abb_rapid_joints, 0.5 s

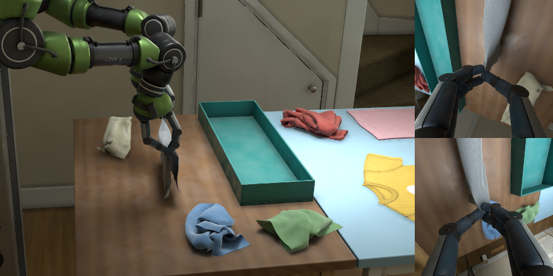R joints -21 -21 106 8 -103 24, 317 -136 152, 34 -2 -94, 94 -5 34, 0, tips 0 -9 145, 12 3 147, -12 3 146. L joints -28 -16 103 9 -104 26, 328 93 152, 34 -2 -94, -94 5 -34, 0, tips 0 5 143, 12 -8 145, -12 -7 145. Torso joints 835. Base. Camera 127 -1543 788, 18 90 -39, 98 -18 4
T_ROB_R: MoveAbsJ [-20.7,-20.6,105.8,8.0,-103.4,24.3], vmax, fine, tool0;
T_ROB_R: g_MoveTo 0.0;
T_ROB_R: Set_thumb [0.0,-8.9,145.3];
T_ROB_R: Set_index [11.5,2.8,147.2];
T_ROB_R: Set_middle [-11.5,3.0,146.2];
T_ROB_L: MoveAbsJ [-28.2,-16.4,102.5,8.7,-104.1,26.0], vmax, fine, tool0;
T_ROB_L: g_MoveTo 0.0;
T_ROB_L: Set_thumb [0.0,5.5,142.6];
T_ROB_L: Set_index [11.5,-7.6,144.9];
T_ROB_L: Set_middle [-11.5,-6.7,144.6];
Set_torso [835.1];
Set_base [0.0,0.0,0.0];

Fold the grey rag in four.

T_ROB_R: MoveAbsJ [-20.8,-20.7,105.9,7.9,-103.1,24.4], vmax, fine, tool0;
T_ROB_R: Set_thumb [0.0,4.2,139.6];
T_ROB_R: Set_index [11.5,-8.6,142.0];
T_ROB_R: Set_middle [-11.5,-6.0,141.9];
T_ROB_L: MoveAbsJ [-28.2,-16.4,102.5,8.6,-104.1,26.0], vmax, fine, tool0;
T_ROB_L: Set_thumb [0.0,-1.1,139.6];
T_ROB_L: Set_index [11.5,-1.6,142.5];
T_ROB_L: Set_middle [-11.5,-2.1,142.8];
Set_base [-0.1,0.0,0.0];
